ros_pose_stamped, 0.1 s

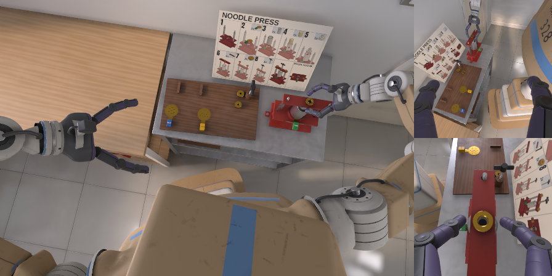R 353 -455 999, 25 56 -79, 91 -41 0, 49, tips 0 -33 146, 0 33 146. L 289 96 1364, -3 -77 -64, -100 5 -1, 126, tips 0 75 146, 0 -74 147. Base. Camera 140 -22 1921, 19 -4 -98, -25 -97 0
right_pose: {position: {x: 0.3526, y: -0.4553, z: 0.9988}, orientation: {x: -0.794, y: -0.514, z: -0.272, w: 0.176}}
right_gripper: {position: 0.0493}
right_thumb: {thumb_x: 0.0000, thumb_y: -0.0331, thumb_z: 0.1463}
right_index: {index_x: 0.0000, index_y: 0.0327, index_z: 0.1462}
left_pose: {position: {x: 0.2888, y: 0.0961, z: 1.3642}, orientation: {x: 0.623, y: -0.658, z: 0.296, w: 0.303}}
left_gripper: {position: 0.1261}
left_thumb: {thumb_x: 0.0000, thumb_y: 0.0746, thumb_z: 0.1460}
left_index: {index_x: 0.0000, index_y: -0.0741, index_z: 0.1465}
base: {forward: 0.0000, left: 0.0000, turn_left: 0.000}

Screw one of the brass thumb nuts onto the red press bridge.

right_pose: {position: {x: 0.3523, y: -0.4563, z: 1.0269}, orientation: {x: -0.795, y: -0.514, z: -0.271, w: 0.176}}
right_gripper: {position: 0.0495}
right_index: {index_x: 0.0000, index_y: 0.0339, index_z: 0.1462}
left_pose: {position: {x: 0.2889, y: 0.0960, z: 1.3643}, orientation: {x: 0.623, y: -0.657, z: 0.297, w: 0.303}}
base: {forward: 0.0000, left: -0.0001, turn_left: 0.000}
